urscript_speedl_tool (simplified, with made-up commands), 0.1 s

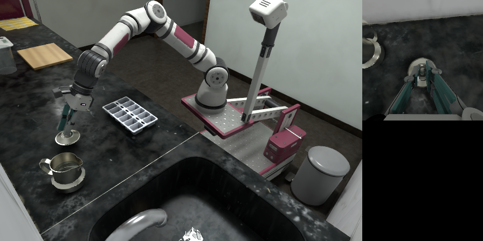R -357 591 649, -41 86 -30, -61 -1 79, 15. Camera 659, 4 63 77, 100 -7 0

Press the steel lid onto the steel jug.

speedl(in_tool([0.108, -0.046, -0.119, 0.06, 0.06, -0.11]), a=5)
rq_move(255)
